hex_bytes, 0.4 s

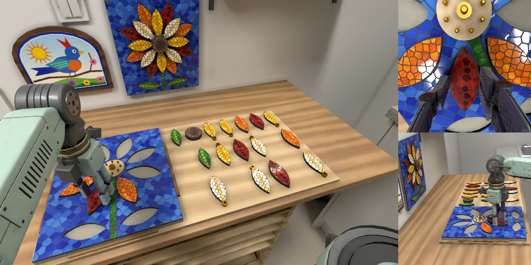R -242 436 293, 0 100 -1, 100 0 -10, 41. Base. Camera 485, 0 65 76, 100 -1 0

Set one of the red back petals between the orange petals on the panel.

7FF7FF81C800800800B61800800800
